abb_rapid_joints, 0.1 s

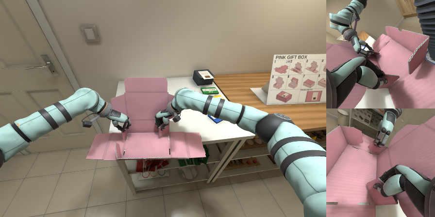R joints 66 42 -61 85 102 -69 18, 517 -69 914, -22 1 -97, 58 81 -13, 0, tips 18 38 101, 17 47 104, 2 43 102. L joints 66 45 -59 79 125 -76 -34, 523 108 926, 0 0 -100, 2 100 0, 0, tips 12 -33 104, 18 -41 105, 3 -44 104. Torso joints 277. Base. Head -8 38. Camera 124 -12 1411, 73 -11 -68, -14 -99 1
T_ROB_R: MoveAbsJ [66.0,42.1,-60.9,84.9,102.5,-69.1,18.3], vmax, fine, tool0;
T_ROB_R: g_MoveTo 0.0;
T_ROB_R: Set_thumb [17.6,38.0,101.4];
T_ROB_R: Set_index [17.0,46.9,104.0];
T_ROB_R: Set_middle [2.5,42.6,102.1];
T_ROB_L: MoveAbsJ [66.2,45.2,-58.9,78.5,125.1,-75.9,-33.8], vmax, fine, tool0;
T_ROB_L: g_MoveTo 0.0;
T_ROB_L: Set_thumb [12.0,-32.8,103.8];
T_ROB_L: Set_index [17.6,-40.8,105.1];
T_ROB_L: Set_middle [3.0,-44.3,104.5];
Set_torso [277.0];
Set_base [0.0,0.0,0.0];
Set_head [-8.0,37.7];

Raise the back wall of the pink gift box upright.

T_ROB_R: MoveAbsJ [65.8,41.9,-61.3,84.5,102.2,-69.2,18.3], vmax, fine, tool0;
T_ROB_R: Set_thumb [18.8,65.3,83.4];
T_ROB_R: Set_index [16.3,25.0,92.1];
T_ROB_R: Set_middle [3.7,36.7,99.3];
T_ROB_L: MoveAbsJ [65.4,46.1,-59.2,80.5,123.4,-74.1,-32.1], vmax, fine, tool0;
T_ROB_L: Set_thumb [18.7,-68.6,80.1];
T_ROB_L: Set_index [14.6,-15.6,89.0];
T_ROB_L: Set_middle [4.5,-31.2,97.4];
Set_base [0.1,0.0,0.0];
